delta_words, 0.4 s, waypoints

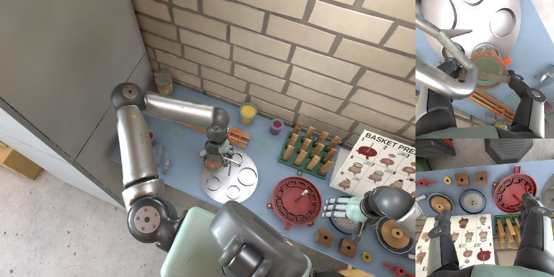R 443 1024 178, 0 100 -1, -91 0 41, 126, tips 0 -75 145, 23 74 147, 0 74 147, -23 74 147. L 20 1186 458, 0 100 0, -97 -1 -26, 80, tips 0 50 145, 23 -40 147, 0 -48 147, -23 -40 147. Base. Camera 1291, -1 91 41, 100 1 0

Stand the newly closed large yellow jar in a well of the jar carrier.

R right 0 L right 0 open 10t500506500i500493500m500494500r500494500 B500500500
